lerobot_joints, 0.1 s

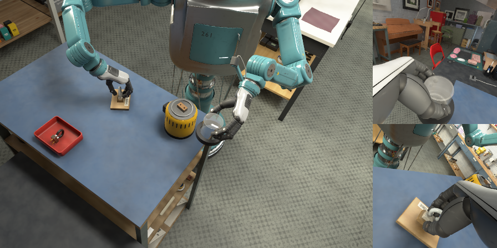R joints 84 80 -83 101 123 -75 -81, 394 -362 43, 0 0 -100, -7 100 0, 19, tips 15 27 124, 21 61 126, 4 61 126. L joints 71 13 -48 93 34 -69 89, 625 -41 196, 18 -75 -64, -97 -23 -1, 53, tips 14 -13 124, 21 -80 125, 4 -82 125. Torso joints 290. Base. Camera 1117 -178 851, -60 7 -80, -2 99 10
{"right_j1.pos": 83.5, "right_j2.pos": 80.5, "right_j3.pos": -83.0, "right_j4.pos": 100.7, "right_j5.pos": 122.9, "right_j6.pos": -74.9, "right_j7.pos": -80.7, "right_grip.pos": 19, "right_thumb_x.pos": 15.2, "right_thumb_y.pos": 27.5, "right_thumb_z.pos": 124.3, "right_index_x.pos": 21.0, "right_index_y.pos": 61.2, "right_index_z.pos": 125.8, "right_middle_x.pos": 4.0, "right_middle_y.pos": 61.2, "right_middle_z.pos": 125.7, "left_j1.pos": 71.1, "left_j2.pos": 13.0, "left_j3.pos": -48.0, "left_j4.pos": 92.6, "left_j5.pos": 34.0, "left_j6.pos": -68.9, "left_j7.pos": 88.7, "left_grip.pos": 55, "left_thumb_x.pos": 14.5, "left_thumb_y.pos": -12.9, "left_thumb_z.pos": 124.4, "left_index_x.pos": 20.6, "left_index_y.pos": -80.1, "left_index_z.pos": 125.1, "left_middle_x.pos": 3.8, "left_middle_y.pos": -81.5, "left_middle_z.pos": 125.0, "t1.pos": 289.9, "forward.pos": 0.0, "left.pos": 0.0, "turn_left.pos": 0.0}

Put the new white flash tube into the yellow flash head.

{"right_j1.pos": 83.3, "right_j2.pos": 80.4, "right_j3.pos": -83.1, "right_j4.pos": 100.6, "right_j5.pos": 122.8, "right_j6.pos": -74.6, "right_j7.pos": -81.0, "right_grip.pos": 10, "right_thumb_x.pos": 15.2, "right_thumb_y.pos": 31.5, "right_thumb_z.pos": 124.3, "right_index_x.pos": 21.0, "right_index_y.pos": 55.2, "right_index_z.pos": 124.8, "right_middle_x.pos": 4.0, "right_middle_y.pos": 55.2, "right_middle_z.pos": 124.7, "left_j1.pos": 71.2, "left_j2.pos": 13.0, "left_j3.pos": -48.0, "left_j4.pos": 92.6, "left_j5.pos": 34.0, "left_j6.pos": -68.9, "left_j7.pos": 88.7, "left_grip.pos": 40, "left_thumb_x.pos": 16.4, "left_thumb_y.pos": -34.8, "left_thumb_z.pos": 121.2, "left_index_x.pos": 20.2, "left_index_y.pos": -67.4, "left_index_z.pos": 123.3, "left_middle_x.pos": 4.2, "left_middle_y.pos": -72.6, "left_middle_z.pos": 123.2, "t1.pos": 290.0, "forward.pos": -0.2, "left.pos": -0.1, "turn_left.pos": 0.0}
